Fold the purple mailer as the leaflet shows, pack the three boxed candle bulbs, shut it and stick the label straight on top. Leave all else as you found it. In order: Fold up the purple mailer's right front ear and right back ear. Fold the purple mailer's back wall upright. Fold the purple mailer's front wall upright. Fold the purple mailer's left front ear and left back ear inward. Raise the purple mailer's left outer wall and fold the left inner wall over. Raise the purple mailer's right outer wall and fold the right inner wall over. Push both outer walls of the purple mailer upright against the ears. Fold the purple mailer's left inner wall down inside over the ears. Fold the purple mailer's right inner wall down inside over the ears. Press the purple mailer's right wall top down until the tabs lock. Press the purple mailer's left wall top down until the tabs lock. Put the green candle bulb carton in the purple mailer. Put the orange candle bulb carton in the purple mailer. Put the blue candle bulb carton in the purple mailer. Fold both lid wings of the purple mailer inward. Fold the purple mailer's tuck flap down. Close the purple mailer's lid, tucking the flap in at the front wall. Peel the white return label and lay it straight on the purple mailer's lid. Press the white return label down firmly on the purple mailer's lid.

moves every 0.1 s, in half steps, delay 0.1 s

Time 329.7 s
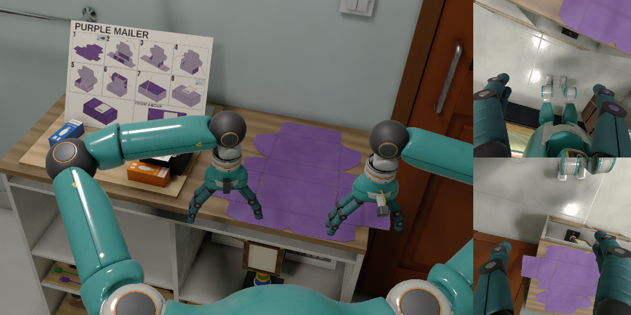C541 R575708443500600501400500497126t500425646i512574647m488574647e644664416 L501713454500600500600500503126t500575645i512426647m488426647e428665439

hold
B500499500
B499495499
B498490499
B496484499
B495479498
B494475497
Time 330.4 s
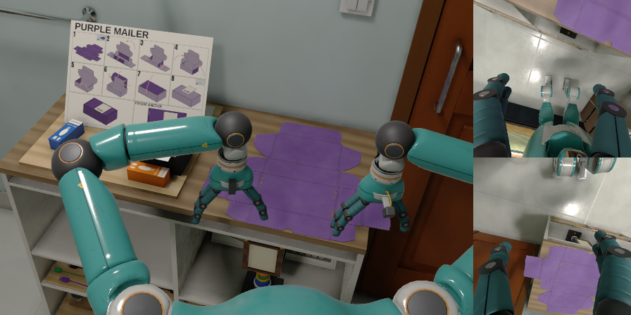C541 R579708443500600501400500497126t500425646i512574647m488574647e648664415 L505713453500600500600500502126t500575645i512426647m488426647e432665438

B493472497
B493469497
B492466497
B492464496
B492463496
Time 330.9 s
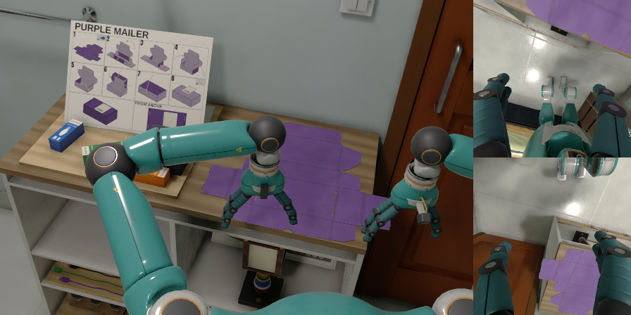C541 R596708439500600501400500498126t500425646i512574647m488574647e664664411 L522713450500600500600500501126t500575645i512426647m488426647e449665436

B491463496
B491463496
B492464496
B492466496
B492468497
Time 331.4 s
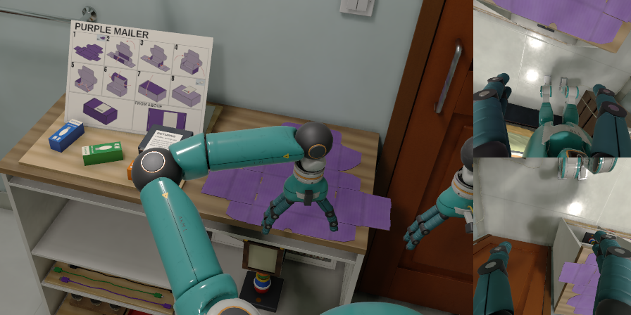C541 R618708433500600501400500500126t500425646i512574647m488574647e685664405 L544713446500600501600500500126t500575645i512426647m488426647e471665433

B493471497
B494475498
B496479498
B497484498
B497489498
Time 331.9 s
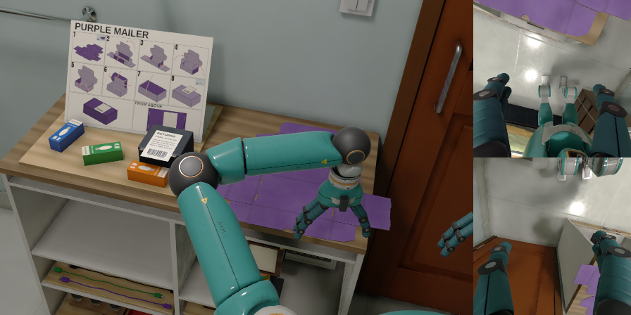C541 R633708429500600501400500501126t500425646i512574647m488574647e701664400 L560713443500600500600500499126t500575645i512426647m488426647e486665431

B498494499
hold
hold
hold
hold
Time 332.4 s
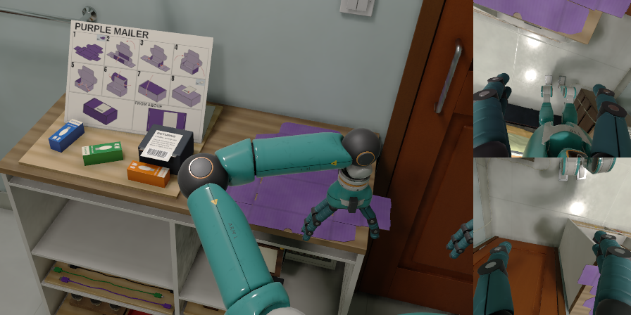C541 R637708429500600501400500501126t500425646i512574647m488574647e704664399 L563713442500600500600500498126t500575645i512426647m488426647e490665430

hold
Rt500499499i500502499m500502499
Rt500492496i500509496m500509496
Rt500482489i500518490m500518490
Rt500477483i500524485m500524485
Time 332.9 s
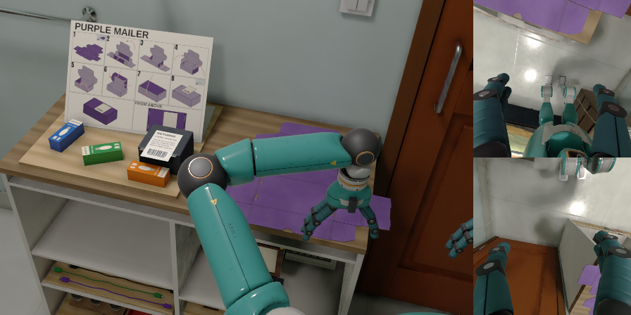C541 R637708429500600501400500501126t500421644i512578645m488578645e704664399 L563713442500600500600500498126t500575645i512426647m488426647e490665430

Rt500479483i500521485m500521485
Ri500514489m500514489
Rt500494494
hold
hold
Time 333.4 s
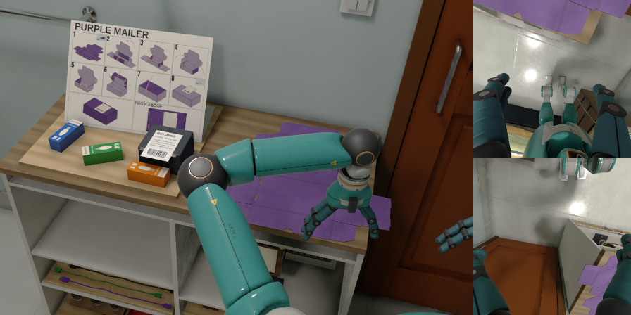C541 R637708429500600501400500501126t500399626i512601630m488601630e704664399 L563713442500600500600500498126t500575645i512426647m488426647e490665430

Lt500501499i500499499m500499499
Lt500508496i500492496m500492496
Lt500517489i500482490m500482490
Lt500523483i500475485m500475485
Lt500521483i500478485m500478485
Lt500513489
hold
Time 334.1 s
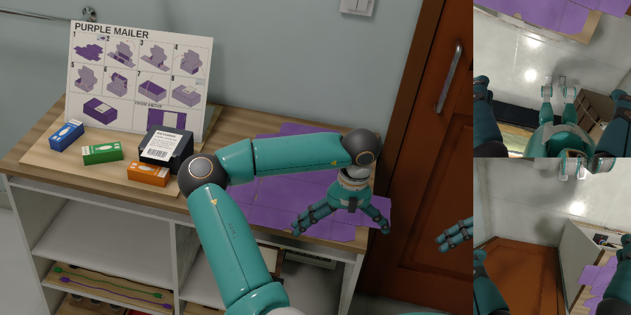C541 R637708429500600501400500501126t500399626i512601630m488601630e704664399 L563713442500600500600500498126t500599629i512402632m488402632e490665430

hold
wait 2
L502502499499500498500
L507504496497498495500
L514506494494496492500
L519508491491494489500e498508501
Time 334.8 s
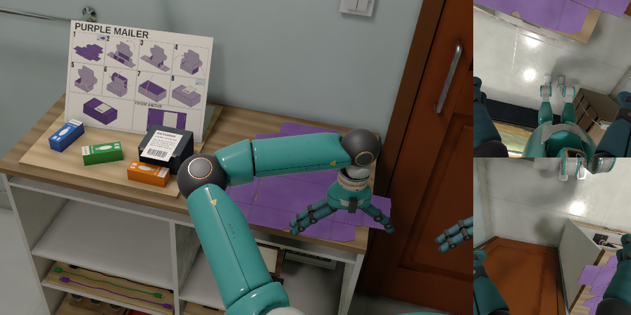C541 R637708429500600501400500501126t500399626i512601630m488601630e704664399 L564713442502600499600498499126t500602626i512398629m488398629e490666430

L524510490488492484500e494504498
L530510488485490479500e492506498
L537510485482488476500e490512499
L542508484480486474500e489520501
L546504484477482471500e487522501
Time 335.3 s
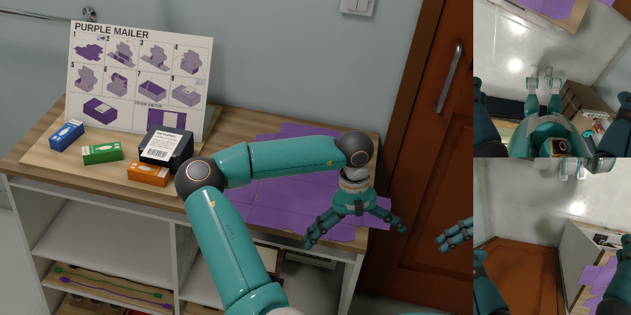C541 R637708429500600501400500501126t500399626i512601630m488601630e704664399 L572716438518598488598483508126t500602626i512398629m488398629e488668431

L552500485474478468500e491522502
L555494490472476465500e488520499
L557488497471472463500e486522498
L557484505467466462500e484526498
L556476513463462461500e482528497
